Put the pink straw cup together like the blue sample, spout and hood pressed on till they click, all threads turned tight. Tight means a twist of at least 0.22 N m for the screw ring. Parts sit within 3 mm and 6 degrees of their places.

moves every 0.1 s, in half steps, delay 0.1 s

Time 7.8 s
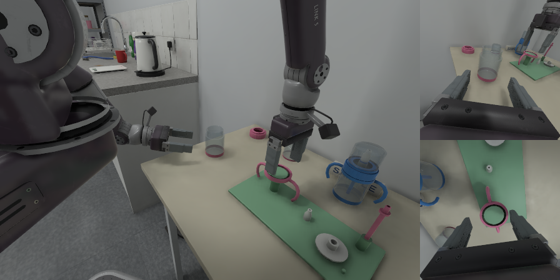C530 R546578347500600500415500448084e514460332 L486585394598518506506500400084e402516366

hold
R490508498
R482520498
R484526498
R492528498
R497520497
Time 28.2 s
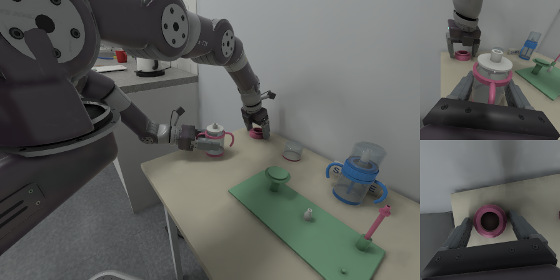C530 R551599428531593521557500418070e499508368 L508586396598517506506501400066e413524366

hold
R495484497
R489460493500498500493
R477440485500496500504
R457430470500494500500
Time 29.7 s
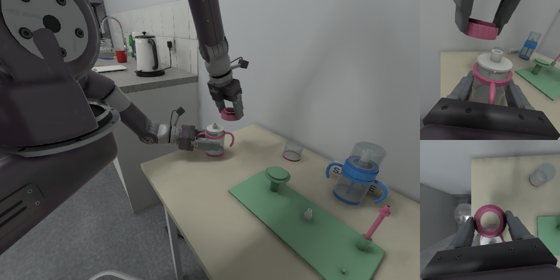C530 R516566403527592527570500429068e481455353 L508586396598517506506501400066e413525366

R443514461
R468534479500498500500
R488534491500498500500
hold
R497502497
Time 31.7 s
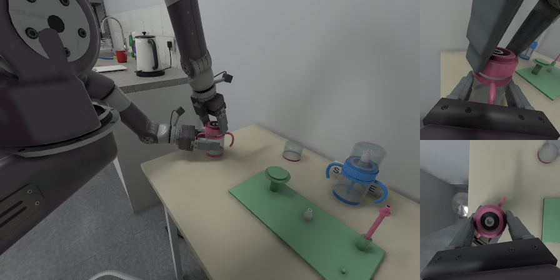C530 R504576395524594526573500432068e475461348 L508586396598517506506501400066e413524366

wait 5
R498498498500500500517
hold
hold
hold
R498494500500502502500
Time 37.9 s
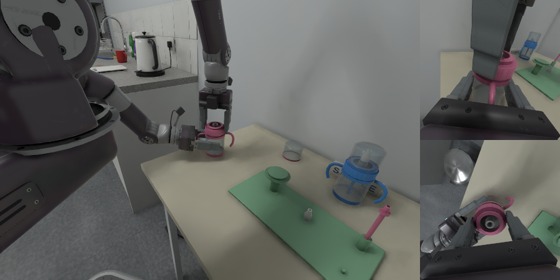C530 R504576394499600500595501469068e485460360 L508586396598517506506501400066e413525366

hold
hold
R498498500500494500500
R498498500500466500500
R498498500500434500500
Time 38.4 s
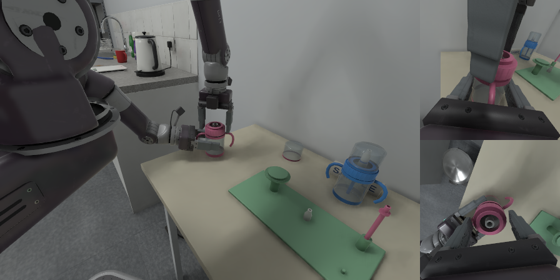C530 R504576394500600500595500470080e485460360 L508586396598517506506501400066e413525366

R496498499500410500500
R497498497500396498500
R498498498500392498500
R498498500500390500500
R498498500500390500500
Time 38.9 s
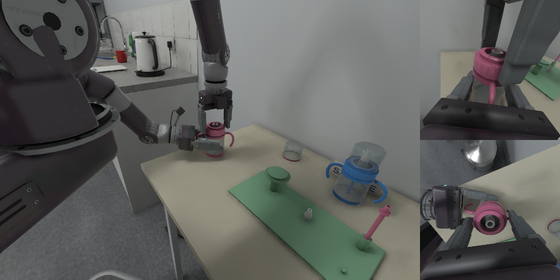C530 R504576394500600500586500551080e485460360 L508586396598517506506501400066e413525366

R498498500500392500500
R498498498498392498500
R498498498498392498500
R496496499500390500500
R498498500500390500500
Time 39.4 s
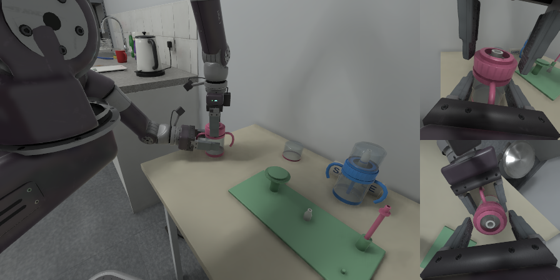C530 R504577394500600500500500600080e485461360 L508586396598517506506501400066e413525366

R498498498500392500500
R498498500498392498500
R498498500498390498500
R496498499500392500500
R498498498500392500500
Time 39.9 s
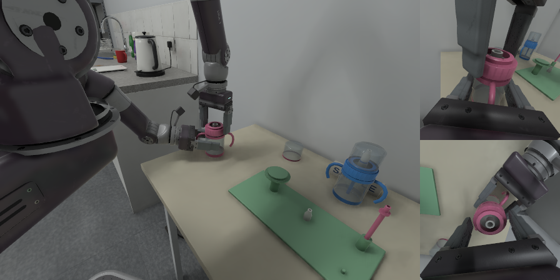C530 R504577394500600500414500550080e485461360 L508586396598517506506501400066e413525366

R498498498500392498500
R498498500500390498500
R496496499498392498500
R497498497498392498500
R498498498500390500500
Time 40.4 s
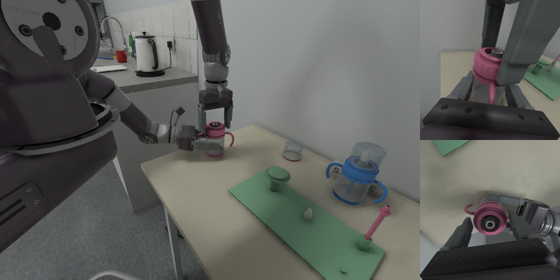C530 R504576394500600500412500452080e485461360 L508586396598517506506501400066e413525366

R498498498500392500500
R498498500500392498500
R498498500500392498500
R498496500498392498500
R497498497498402498500
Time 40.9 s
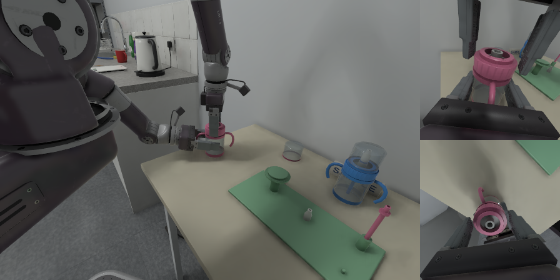C530 R504577394500600500496500400080e485461360 L508586396598517506506501400066e413525366

R496498499500420500500
R498498500500454500500
R498498498500484500500
R498498498
hold
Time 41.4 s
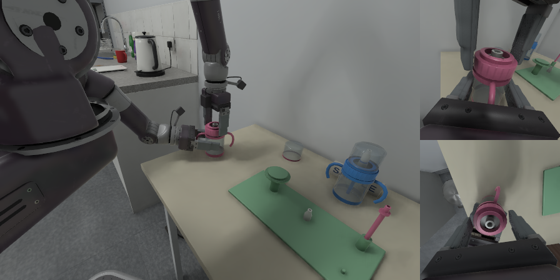C530 R504577394500600500553500415080e485461360 L508586396598517506506501400066e413525366

R498498500500500500483
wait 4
R498500500500500500493
hold
hold
R498502498502506500504
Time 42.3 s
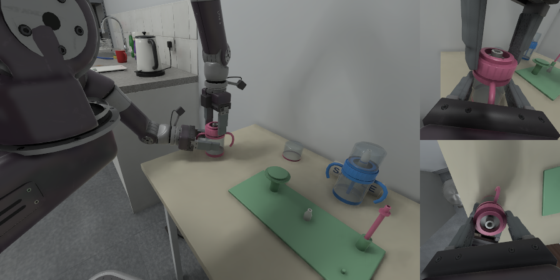C530 R504577394500600499553500415068e485461360 L508586396598517506506501400066e413525366

R498500498502534500500
R498500500500566500500
R498500500500588500500
R496500499502600500500
R496500499502606500500
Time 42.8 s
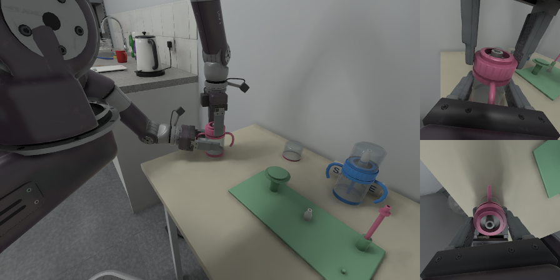C530 R504577394500600499513499401068e485461360 L508586396598517506506501400066e413525366

R498500500502606500500
R498498500502606500500
R498498500502606500500
R498500500502606500500
R498500500502604500500
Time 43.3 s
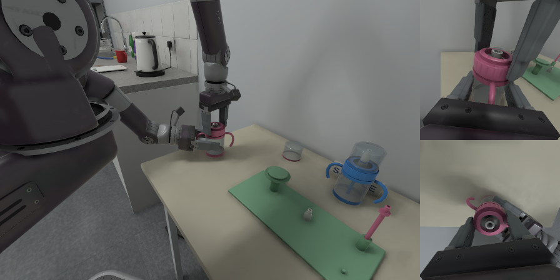C530 R504577394500600499423500437068e485461360 L508586396598517506506501400066e413525366

R498498500502604500500
R498498500502606500500
R498498500502606500500
R498498500500604500500
R498498500500604500500
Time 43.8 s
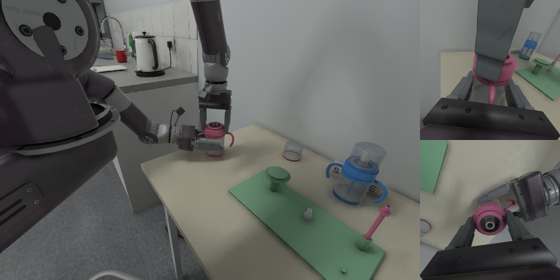C530 R504577394500600500405500531068e485461360 L508586396598517506506501400066e413525366

R498498500502606500500
R498500500502606500500
R498500500502606500500
R498500500502606500500
R498500500502604500500
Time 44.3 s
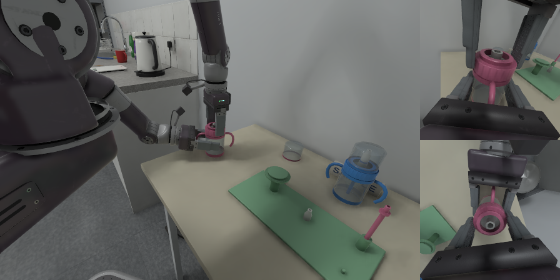C530 R504577394500600499475501597068e485461360 L508586396598517506506501400066e413525366

R498500500502594500500
R498500500502580500500
R498500498502556500500
R498500498502532500500
R498500500502520498500
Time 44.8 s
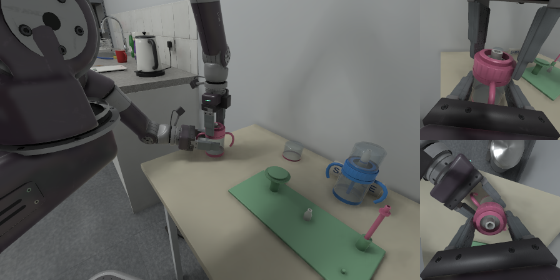C530 R504577394500600499551501586068e485462360 L508586396598517506506501400066e413525366

R498500500502518498500
R498500500502518500500
R498498500502518500500
R498500500500516498500
R498500500500518498500
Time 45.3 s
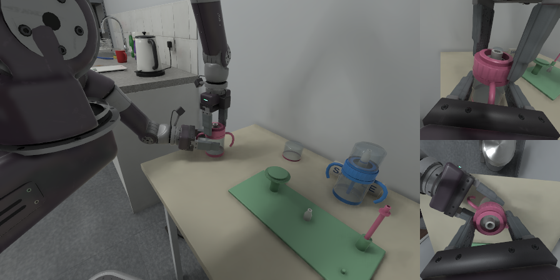C530 R504577394499600500566501575068e485462360 L508586396598517505505501400066e413525366

R498498500500500500500 L498498500500500500500
hold
hold
hold
hold
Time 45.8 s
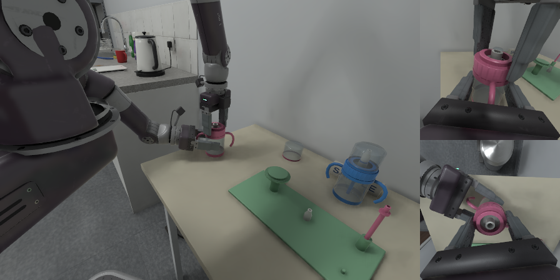C530 R504577394499600499568501573068e485462360 L508586396598517505505501400066e413525366

R497498497500496500513
hold
R498496498
R498476498500500500500
R501446496500502500500
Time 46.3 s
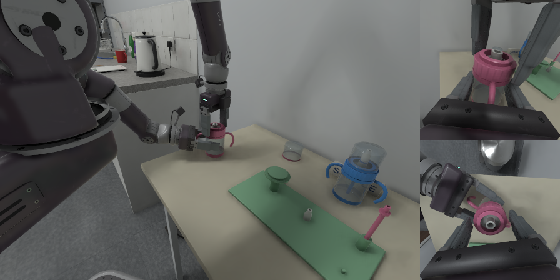C530 R504577394499600499567501574081e485462360 L508586396598517504504501400066e413525366

R518432475500508500500
R540436447500514500500
R557452427500516500500
R565468418498520500500
R568480415498522498500
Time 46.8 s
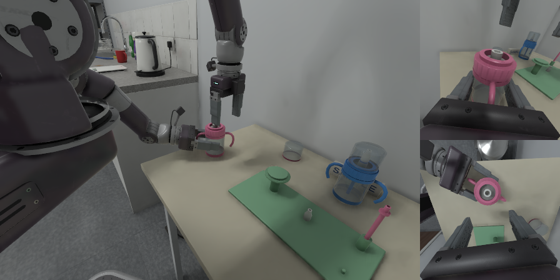C530 R513562382499600500575501566081e487450349 L508586396598517504504501400066e413525366

R570486413498524498500
R569492411498524500500
R569496411498526500500
R571498411498526498500
R571498411498526498500
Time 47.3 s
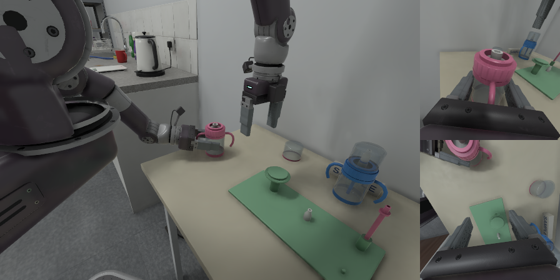C530 R533560359499600500588501547081e497447336 L508586396598517505504501400066e413525366

R571500411498526498500
R569502411498528498500
R569504411498528498500
R569504411498526500500
R569506411498524500500
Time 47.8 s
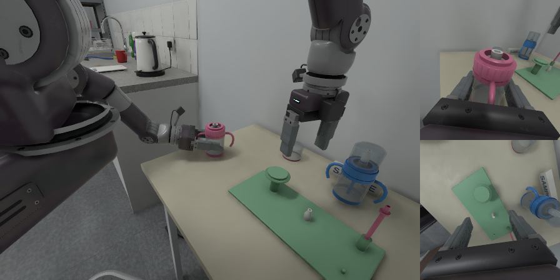C530 R552561336499600500597501524081e507450323 L508586396598517505504501400066e413525366

R571508411498522498500
R571508411498522498500
R568508413498520498500
R560508421498516498500
R549508435498512498500
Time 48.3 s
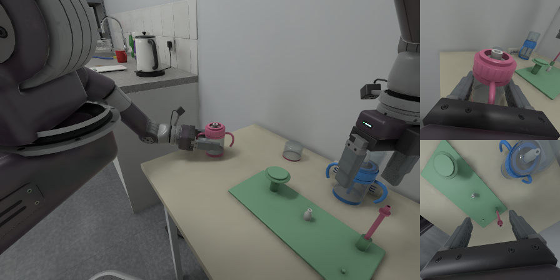C530 R571563313499600500600501504081e518458310 L508586396598517505504501400066e413525366

R530504457498508498500
hold
hold
R498498500
R498498498500500500460
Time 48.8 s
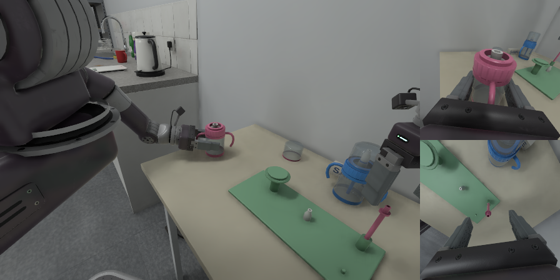C530 R577564307500600500600500500081e522463305 L508586396598517504504501400066e413525367

R496508499500500500460
R492522500500502500460
R490530500502502500482
R494530499
R498520498
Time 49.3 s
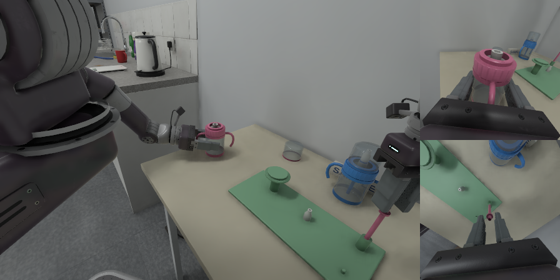C530 R576569307500600500600500499023e523465305 L508586396598517505504501400066e413525367

hold
R496498499
hold
hold
hold
R498498500500500500484
